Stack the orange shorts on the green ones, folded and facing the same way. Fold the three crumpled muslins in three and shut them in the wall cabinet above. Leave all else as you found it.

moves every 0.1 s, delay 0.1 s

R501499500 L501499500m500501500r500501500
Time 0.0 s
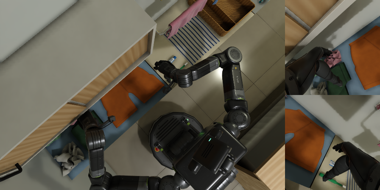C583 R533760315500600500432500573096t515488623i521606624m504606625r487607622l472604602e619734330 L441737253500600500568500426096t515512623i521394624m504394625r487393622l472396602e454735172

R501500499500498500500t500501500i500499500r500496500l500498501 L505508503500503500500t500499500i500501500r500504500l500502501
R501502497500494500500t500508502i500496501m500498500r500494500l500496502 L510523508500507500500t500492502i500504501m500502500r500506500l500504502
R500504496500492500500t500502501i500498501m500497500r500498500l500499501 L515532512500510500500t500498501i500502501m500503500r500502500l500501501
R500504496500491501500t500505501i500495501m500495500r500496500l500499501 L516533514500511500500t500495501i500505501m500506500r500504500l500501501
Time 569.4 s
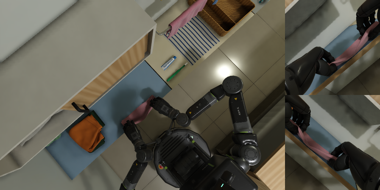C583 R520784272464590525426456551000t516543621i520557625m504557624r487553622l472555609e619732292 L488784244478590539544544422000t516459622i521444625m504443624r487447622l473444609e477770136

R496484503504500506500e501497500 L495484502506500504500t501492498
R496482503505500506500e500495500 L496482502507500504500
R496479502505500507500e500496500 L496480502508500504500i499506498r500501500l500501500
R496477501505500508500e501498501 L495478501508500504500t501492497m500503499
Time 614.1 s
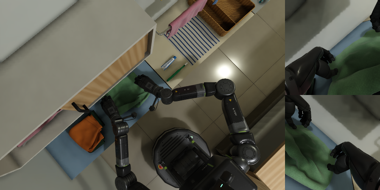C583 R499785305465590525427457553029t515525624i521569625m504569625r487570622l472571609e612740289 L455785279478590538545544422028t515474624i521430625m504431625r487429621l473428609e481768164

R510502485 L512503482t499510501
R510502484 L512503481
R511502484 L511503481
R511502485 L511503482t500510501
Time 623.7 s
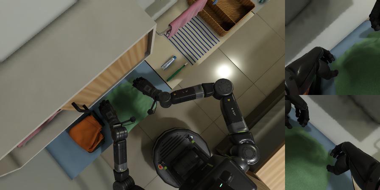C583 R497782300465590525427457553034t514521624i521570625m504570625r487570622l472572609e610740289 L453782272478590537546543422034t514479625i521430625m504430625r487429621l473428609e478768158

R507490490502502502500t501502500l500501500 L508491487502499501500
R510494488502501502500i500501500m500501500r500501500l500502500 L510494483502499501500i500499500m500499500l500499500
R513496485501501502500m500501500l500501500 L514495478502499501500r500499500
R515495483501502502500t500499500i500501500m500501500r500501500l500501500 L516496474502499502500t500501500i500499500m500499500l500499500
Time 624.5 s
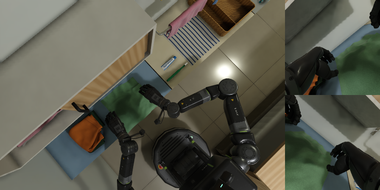C583 R506776289462587531432451555036t515521624i521572625m504572625r487572622l472575609e616741289 L464776255473587541548549427036t515479625i521428626m504428626r487428621l473426609e479773143

R519499479502501502500i500501500e508506499 L521499474502499501500i500499500
R519500479502501502500t500498500i500501500m500501500l500501500e508507498 L521500475502499502500t500501500i500499500
R520502477502501503500i500501500m500501500l500501500e508509498 L522502475503499502500i500499500
R522505475503500504500i500501500m500502500r500501500l500502500e509512497 L523505475504500502500t500502500i500499500m500499500r500499500l500499500
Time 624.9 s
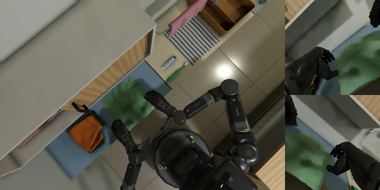C583 R515775279459585534435447554038t515520624i521573625m504573625r487574622l472576609e620743289 L474776242470584544548554430038t515480625i521427626m504426626r487426621l473424609e481776133

R523507475503500504500i500501500m500501500e510514496 L523507476504500503500i500499500
R521508479503500504500t500499500i500501500m500501500r500501500e509514495 L520508479504500503500i500499500m500499500r500499500l500499500
R515509484503500504500i500501500e506513496 L515509485504500503500i500499500
R509511490503500503500t500498500i500501500m500501500r500501500l500501500 L509511490503500503500t500501500i500499500m500499500r500499500l500499500
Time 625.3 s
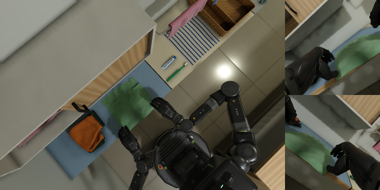C583 R524778269454580538438440551041t515519624i521575625m504575625r487575622l472577609e624749287 L482779233467580550545560434041t515481625i521425626m504425626r487425621l473423609e486780122

R504514495503500503500t500499500i500501500 L504514496503500503500i500499500
R501516499503500503500t500499500i500501500m500501500r500501500 L501516499503500502500i500499500r500499500l500499500
R500517500502500503500 L500517501503500502500
R499514501 L499514501
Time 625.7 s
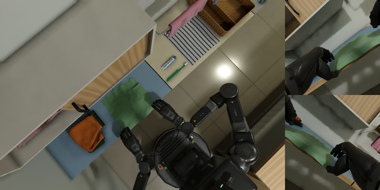C583 R525784268450576541441435549043t515518624i521576625m504576625r487576622l472578609e625754285 L483785231464576553543564437043t515482625i521424626m504424626r487424621l473422610e491783116

R499512501501500501500 L499512501
R499509501t500501500i500499500m500499500 L499509501i500501500
R499508501r500499500e499500499 L499507501501500500500r500501500
R499505501e498498500 L500505500
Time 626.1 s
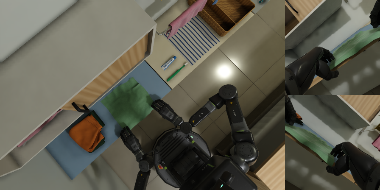C583 R524789268450575542442434548042t515518624i521575625m504576625r487576622l472578609e626758284 L483790232463575554543566438043t515482625i521425626m504424626r487424621l473422610e494785115

Re499499500
hold
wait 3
R502499500
hold
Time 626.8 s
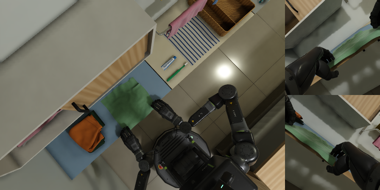C583 R524791269449575542442434548041t515519624i521575625m504575625r487576622l472578609e625757284 L483791232463575555543566438042t515482625i521425626m504424626r487424621l473422610e495785114

hold
hold
R501500497l500499500 L500499499m500501500l499501500
R502500495 L500499499500500501500t500499500
R501500495501500501500 L500499499501500501500l500501500
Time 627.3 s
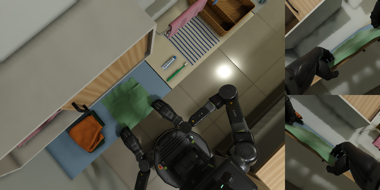C583 R525791268449575542442434548041t515519624i521575625m504575625r487576622l472578609e626757284 L483791232463575555543566438042t515482625i521425626m504424626r487424621l473422610e495785114

R501501497501500502500r500498500l500498500 L500500499501500501500t501498500i500501500m500501500r500502500l500501500
R500503499502500502500t500505500i500498500m500499500 L500501499502500502500i500502500m500501500
R500504500502500502500t500502500m500498500r500498500 L500502500503500502500t500497500i500503500m500502500l500502500
R499502501502500503500t500503500i500498500l500499500 L500502501503500502500t500495499m500502499r500501500
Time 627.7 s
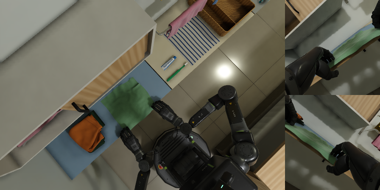C583 R525791267448574543443432547040t515520624i521574625m504575625r487574622l472576609e626759283 L482791232461573556541568439040t515480625i521426626m504426626r487426621l472423610e496785113

R498500502502499503500t501508498i500495499m500497499r500494500l500494500 L500501501503500502500t500498500i500502500m500503500r500502500
R498499503502500503500t500501500i500499500m500499500r500496500l500496500 L500500501503500502500t500496499i500503499r500507500l500506500
R498499503502500503500t500504500i500498500m500498500r500496500l501496500 L500500500503500502500t500499500i500502500r500501500l500501500
R497499503502500502500t500498501r500501500l501501500 L500499501502500502500t500498500i500502500r500505500l500505500
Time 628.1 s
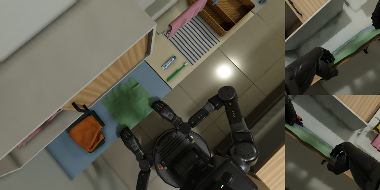C583 R524792268445570545446429545031t515526624i521571625m504572625r487569622l472571609e626760282 L482792233459570559539572442033t515477624i521429625m504428625r487429621l472426610e498787112

R498499502502500502500t500502500r500498500l500497500 L499499501502500501500t500494499i500504499m500502499l500504500
R498498502501500501500t501511497i500494499m500497499r500497500l500497500 L499498501501500500500t500501500i500501500m500501500r500502500l500503500
R499497501499500499500t500503500i500496500m500496500 L499497501499500499500t500494499i500504500m500503500r500503500l500503500
R499495501i500496501m500496501 L499496501498500499500t500501500i500501500m500502500r500501500l500501500
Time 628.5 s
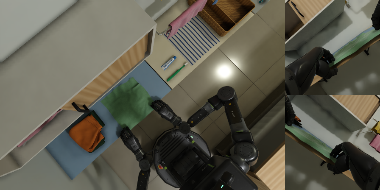C583 R523792269443568547448426543026t516528624i521569625m504570625r487567622l472569609e626761282 L482792233458567561538574444027t515473624i521431625m504430625r487433621l473431610e499787112

R499495501498500498500t499499502i500497501m500496501r500498500l500497500 L499495501498500499500t500498501i500504500m500505500r500503500l500503500
R499495501497500496500t500499500i500499500m500499500r500497500l500497500 L500495501496500497500t500501501i500501500m500501500r500503500l500503500
R499495501495500493500t500507498i500496499m500498499r500494500l500494500e496489506 L500495502493500495500t501493498i500504499m500502499l500503500
R499495501494500492500t501515496i500492498m500495499e495487507 L499494502492500495500t500498500i500501500m500502500
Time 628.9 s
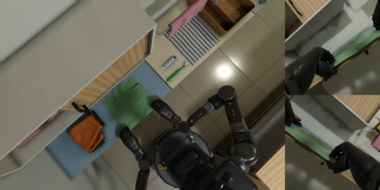C583 R522790270446571545445430545020t515530624i521564626m504566626r487564622l472566609e625759283 L481790234460571558540571442023t515472624i521434625m504434625r487436621l473434610e497786114

R499495501493500492500t502521493i499489496m500493498 L499495501491500495500t500497500i500503500m500504500r500502500l500503500
R499494500493500492500t503523490i499487495m500493497 L500494501491500494500t499499501m500504501e482489512
R499494501494500492500t501514494i500492497m500495498r500498500l500498500 L500494501491500494500t499497500i500504500m500505500r500503500l500502500
R498495502494500493500t501508497i500495499m500499500 L499495501492500494500t500497500i500503500
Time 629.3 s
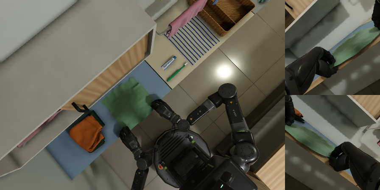C583 R522789270455581537438442552000t516544620i520557623m504559623r487560622l472561609e623754285 L481789234466581548545559433016t515468624i521437625m504437625r487439621l473437610e490782119

R498495502495500494500t500505499i500496500r500498500l500498500 L499495502493500495500t500496499i500501500m500502499r500504500l500504500
R499493502495500494500t500500501i500498500m500501501r500498500l500498500 L499493502494500496500t501489497i500505499m500503499r500504500
R499493501495500494500t499497501i500500501m500501501r500498500l500498500 L500493501494500495500t500497500i500504500m500504500
R499493501496500495500t500499501i500499500r500498500l500498500 L499493501494500496500t500504501r500505500l500506500
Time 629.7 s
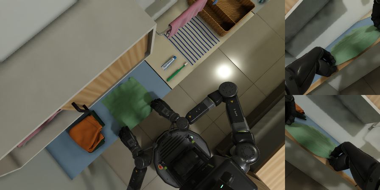C583 R521788270463588530432453556000t516543622i521557624m504559624r487557622l472559609e621750287 L481788235473588539549548427007t515463623i521441625m504441625r487443621l473441610e485780124

R498494501497500496500t500501500m500499500 L499494502495500497500i500502501m500504501r500505500l500506500
R499495501i500498499 L500496501i500504500m500505500r500505500l500506499
R500497499499500499500t500504499i500497499m500498500r500499500l500499500 Li500505500m500505500r500505500l500505499
Rt500505499 Li500505500m500506500r500504500
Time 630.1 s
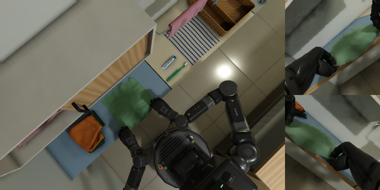C583 R521786271469591526430459558000t516542622i521556624m504558624r487555622l472557609e620747288 L480786235477591533552541425005t515466624i521445625m504447626r487449621l472447609e483778129

Rt501506498i500496499 Li500505500m500505500
Rt501507497i500494498m500498499r500499500l500499500 Li500505499
Rr500498500 Lt501487496i499507497m501503498
Ri499494498 Lt502475491i498511495m501505496
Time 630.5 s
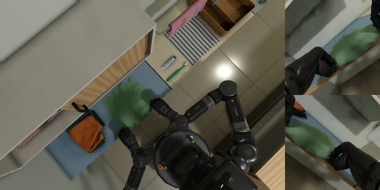C583 R521785271469592525429460558000t516543622i521556625m504557624r487554622l472556609e620747288 L480786235477591533552541425000t515467624i521451625m504453626r487453621l472451609e483778129

Rm500498500 Lt503468486i498515492m501508495
Rt501507498
hold
Rl500499500
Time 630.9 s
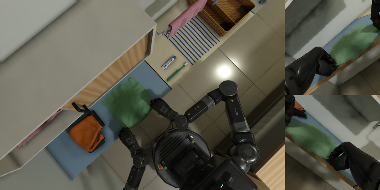C583 R521785271469592525429460558000t515543622i521556625m504556624r487553622l472556609e620747288 L480786235477591533552541425000t515462623i521450625m504454624r487453621l472451609e483778128

Rm500498499 Li498518492
R501499500t501508497i500493498 Lt504472487
hold
Lm501508496
Rr500499500 Lt504472487i499519491
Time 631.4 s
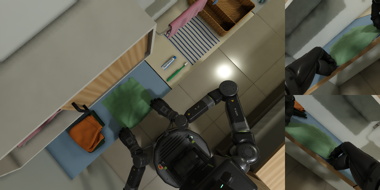C583 R521786271469592525429460558000t515543622i521556625m504556624r487553622l472555609e620747288 L480786235477591533552541425000t515461623i520449626m504454624r487453621l472451609e483778128

Rl500499500
Lt504472487
hold
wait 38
R501492498 L501491499
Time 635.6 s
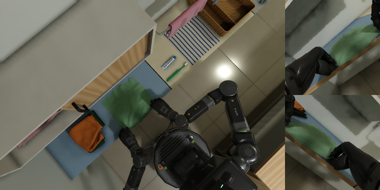C583 R521786271469592525429460558000t516543622i521556625m504556624r487552622l472554609e620747288 L480786235477591533552541425000t515460623i520449626m503455624r487453621l472451609e483778128

R502484497500500499500 L502483498499500500500
R503479497499500499500e498486504 L503479497499500499500
R503478498499500499500 L504478496499500499500
R504477497499500499500 L504477497499500499500
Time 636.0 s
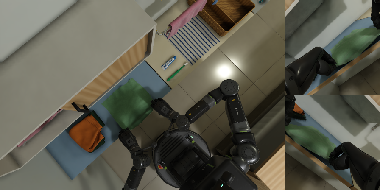C583 R521779270470592525429461559000t516543622i521556625m504556624r487552622l472554609e619744289 L481779234478592532552539424000t515460623i520449626m503455624r487453621l472451609e481776131

R504476497499500499500 L504476497
R504474497499500498500 L503474497498500499500
R504473497499500498500 L504472496498500499500e488487516
R504471497498500498500e496480504 L504470497497501498500e488485518
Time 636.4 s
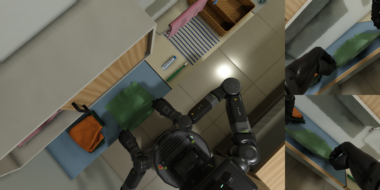C583 R523769269472593523428463559000t516543622i521556625m504556624r487552622l472554609e619739290 L482769233479593530553537423000t515460623i520449626m503455624r487453621l472451609e478773135

R504468497498500497500 L504469497497500498500e490484522
R505465498498500497500 L505465497497500498500
R506465497498500497500 L506465497497500498500
R506466498498500497500 L506465497497500498500
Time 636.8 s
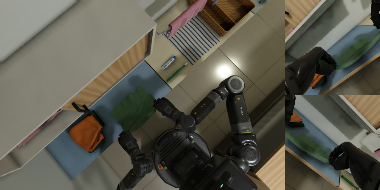C583 R525756268475595520427468560000t516543622i521556625m504556624r487552622l472554609e617730291 L484756232482595527553532422000t515460623i520449626m503455624r487453621l472451609e474767144

R506466497498500497500 L506466497497500498500e489473522
R506467497498500498500 L506467497497500499500e484464514
R506468496498500498500 L506468496498500499500e484459508
R506470495 L507470495498500499500e486462506
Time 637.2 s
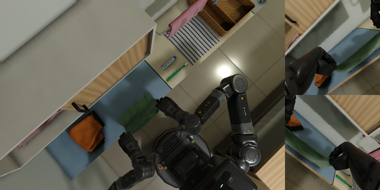C583 R527742267479596518426472561000t516543622i521556625m504556624r487552622l472554609e616722292 L487742231484596523554528421000t515460623i520449626m503455624r487453621l472451609e469755154

R507471495499500499500 L507471494e489465506
R508472495 L507472494499500499500e492467505
R508472494499500499500 L508472495499500499500e494467504
R508472494 L508472494499500499500e495467502
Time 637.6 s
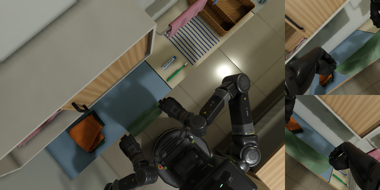C583 R530730265480597516425475561000t516543622i521556625m504556624r487552622l472554609e615715291 L489730228485597521554526420000t515460623i520449626m503455624r487453621l472451609e464739156

R507476494499500499500 L508476494499500499500e496470501
R505485496 L505485496e498482501
R502494498500500499500 L502493498
hold
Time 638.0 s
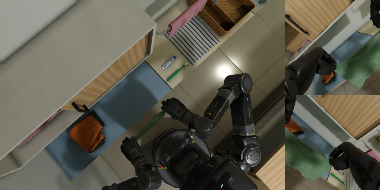C583 R532722263481597515425476562000t516543622i521556625m504556624r487552622l472554609e615709291 L492722227486597520555524420000t515460623i520449626m503455624r487453621l472451609e463728157

hold
hold
L501499499
hold
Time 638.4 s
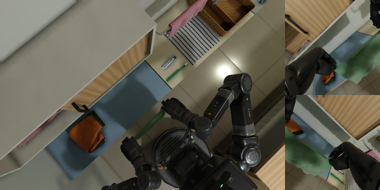C583 R532722263482597515425477562000t516543622i521556625m504556624r487552622l472554609e615709291 L492722227486597520555524420000t515460623i520449626m503455624r487453621l472451609e463727157

hold
hold
hold
hold
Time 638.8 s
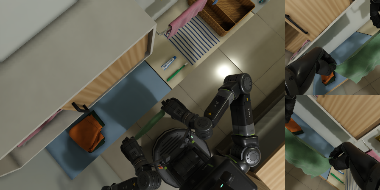C583 R532722263482597515425477562000t516543622i521556625m504556624r487552622l472554609e615709291 L492722227486597520555524420000t515460623i520449626m503455624r487453621l472451609e463727157

hold
hold
hold
hold
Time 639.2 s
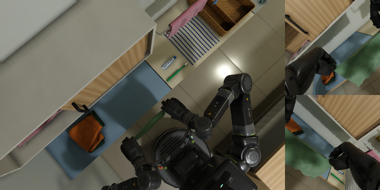C583 R532722263482597515425477562000t516543622i521556625m504556624r487552622l472554609e615709291 L492722227486597520555524420000t515460623i520449626m503455624r487453621l472451609e463727157

hold
hold
hold
hold
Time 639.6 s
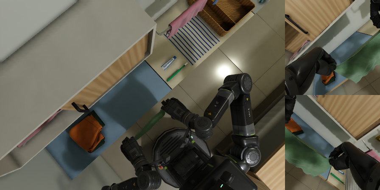C583 R532722263482597515425477562000t516543622i521556625m504556624r487552622l472554609e615709291 L492722227486597520555524420000t515460623i520449626m503455624r487453621l472451609e463727157

hold
hold
hold
hold
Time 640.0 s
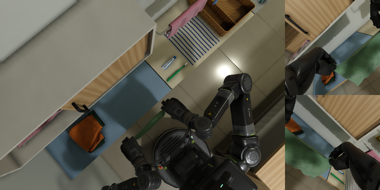C583 R532722263482597515425477562000t516543622i521556625m504556624r487552622l472554609e615709291 L492722227486597520555524420000t515460623i520449626m503455624r487453621l472451609e463727157

hold
hold
hold
hold
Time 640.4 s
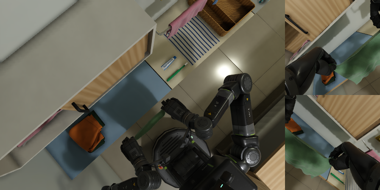C583 R532722263482597515425477562000t516543622i521556625m504556624r487552622l472554609e615709291 L492722227486597520555524420000t515460623i520449626m503455624r487453621l472451609e463727157

hold
hold
hold
hold
R502512499499500499500 L502512498498500499500e497499489
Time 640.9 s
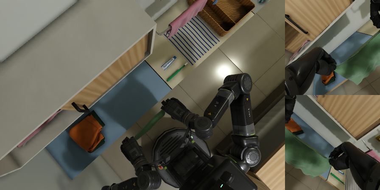C583 R532722263482597515425477562000t516543622i521556625m504556624r487552622l472554609e615709291 L492722227486597520555524420000t515460623i520449626m503455624r487453621l472451609e463727157

R503524498498500497500 L502525498497500498500e495497480
R503529498497500497500 L502529498497500497500e495498479
R501527500497500497500 L501526499497500497500e497499484
R498524504498500497500 L498524502497500498500e498500487
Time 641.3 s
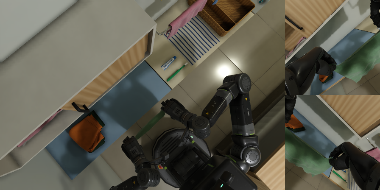C583 R533731262485598512424481562000t516543622i521556625m504556624r487552622l472554609e615713291 L492731226488598516555520419000t515460623i520449626m503455624r487453621l472451609e461727151

R495523507498500498500 L494522506498500499500e499505491
R491521511 L489521511498500499500
R487519515499500499500 L486519515
R485515516 L486516516499500499500
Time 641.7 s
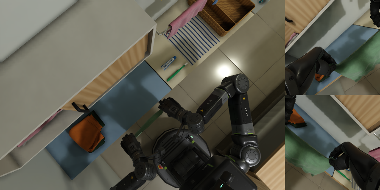C583 R531741265488599509424485563000t516543622i521556625m504556624r487552622l472554609e616719292 L490741229491599512556515418000t515460623i520449626m503455624r487453621l472451609e461729147

R486512515500500499500 L486512516
R486509515t501511496i499492497m500497499e496503499 L486508515
R485507516t501508497i499493497e498502500 L485506516
R485505517t501510496i499492497 L484505517
